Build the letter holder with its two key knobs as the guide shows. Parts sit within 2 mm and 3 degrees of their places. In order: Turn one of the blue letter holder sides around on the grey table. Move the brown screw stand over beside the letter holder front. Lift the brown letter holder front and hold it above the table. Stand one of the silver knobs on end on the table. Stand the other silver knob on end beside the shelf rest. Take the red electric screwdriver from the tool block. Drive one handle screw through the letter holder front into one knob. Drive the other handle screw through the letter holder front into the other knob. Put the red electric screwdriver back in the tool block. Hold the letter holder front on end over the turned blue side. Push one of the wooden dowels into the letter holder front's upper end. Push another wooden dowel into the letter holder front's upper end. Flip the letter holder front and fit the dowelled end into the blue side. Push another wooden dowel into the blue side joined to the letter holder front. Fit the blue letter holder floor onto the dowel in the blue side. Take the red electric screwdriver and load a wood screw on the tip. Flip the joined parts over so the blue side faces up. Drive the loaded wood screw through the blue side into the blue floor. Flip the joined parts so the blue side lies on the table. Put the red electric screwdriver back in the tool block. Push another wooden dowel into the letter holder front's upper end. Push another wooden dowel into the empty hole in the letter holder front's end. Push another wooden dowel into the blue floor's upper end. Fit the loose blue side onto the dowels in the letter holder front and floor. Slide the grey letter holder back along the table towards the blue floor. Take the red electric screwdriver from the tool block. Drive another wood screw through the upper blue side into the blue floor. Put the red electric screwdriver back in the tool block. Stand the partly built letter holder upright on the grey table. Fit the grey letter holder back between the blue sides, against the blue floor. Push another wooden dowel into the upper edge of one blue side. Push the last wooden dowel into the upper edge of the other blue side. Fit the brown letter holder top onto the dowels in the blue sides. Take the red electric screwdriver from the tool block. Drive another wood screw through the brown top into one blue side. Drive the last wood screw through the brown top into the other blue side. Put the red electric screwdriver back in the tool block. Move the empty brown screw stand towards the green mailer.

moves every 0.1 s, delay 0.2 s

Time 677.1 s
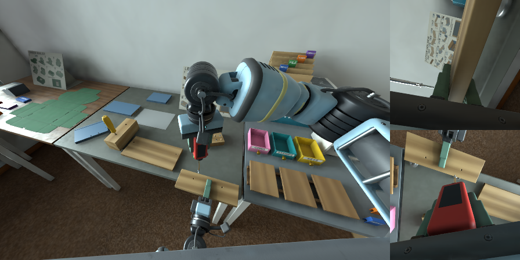C545 R499585317500600500403500477042e574542306 L510634316526499597501600500016e432627223 E497545

L501502504
hold
hold
hold
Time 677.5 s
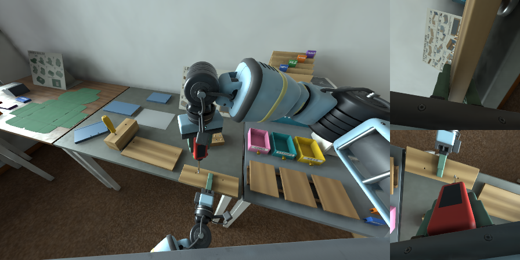C545 R499585317500600500403500477042e574542306 L512636321525500597500600500016e434627226 E497545

L500501501
L501502501
L501502501
L500502500
L500503500
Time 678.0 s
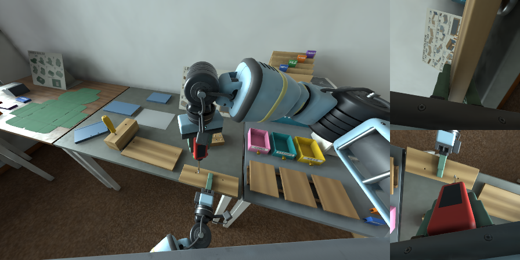C545 R499585317500600500403500477042e574542306 L512637321525500597500600500016e434627226 E497545

L500504500
L500499500
hold
hold
